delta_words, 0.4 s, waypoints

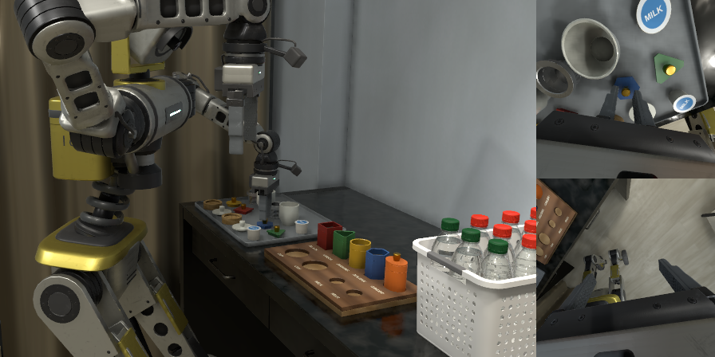R -35 184 1010, 0 100 0, -15 0 -99, 110. L 3 533 1746, 0 100 0, -31 0 -95, 26. Base. Camera 576, 1 24 97, 100 -2 0

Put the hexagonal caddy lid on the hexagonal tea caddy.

L down 13 tipaway 0 B500500500
